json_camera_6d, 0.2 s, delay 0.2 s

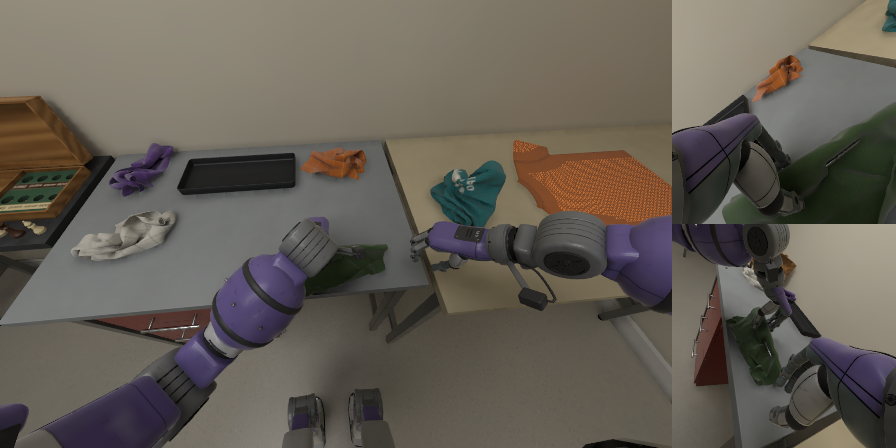R 195 79 481, -11 51 86, -81 -54 22, 27, tips 15 26 125, 23 68 125, 7 68 126, -10 40 66. L -36 62 565, 0 58 82, 8 82 -57, 25, tips 16 -11 125, 22 -52 126, 4 -51 126, -13 -49 123. Base. Head -5 55. Camera 1342, 0 -57 -82
{"right": {"position": [0.195, 0.079, 0.481], "rotation": [-0.577, 0.669, -0.469, -0.810, -0.545, 0.218], "gripper": 0.027, "thumb": [0.015, 0.026, 0.125], "index": [0.023, 0.068, 0.125], "middle": [0.007, 0.068, 0.126], "ring": [-0.010, 0.040, 0.066]}, "left": {"position": [-0.036, 0.062, 0.565], "rotation": [0.997, -0.067, 0.048, 0.082, 0.815, -0.573], "gripper": 0.025, "thumb": [0.016, -0.011, 0.125], "index": [0.022, -0.052, 0.126], "middle": [0.004, -0.051, 0.126], "ring": [-0.013, -0.049, 0.123]}, "base": [0.000, 0.000, 0.000], "head": [-0.086, 0.958]}

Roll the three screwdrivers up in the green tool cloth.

{"right": {"position": [0.195, 0.079, 0.481], "rotation": [-0.577, 0.669, -0.469, -0.810, -0.545, 0.218], "gripper": 0.027, "thumb": [0.015, 0.026, 0.125], "index": [0.023, 0.068, 0.125], "middle": [0.007, 0.068, 0.126], "ring": [-0.010, 0.040, 0.066]}, "left": {"position": [-0.035, 0.060, 0.562], "rotation": [0.997, -0.067, 0.048, 0.082, 0.815, -0.574], "gripper": 0.010, "thumb": [0.015, -0.031, 0.122], "index": [0.020, -0.042, 0.123], "middle": [0.004, -0.046, 0.124], "ring": [-0.012, -0.046, 0.121]}, "base": [0.000, 0.000, 0.000], "head": [-0.086, 0.958]}
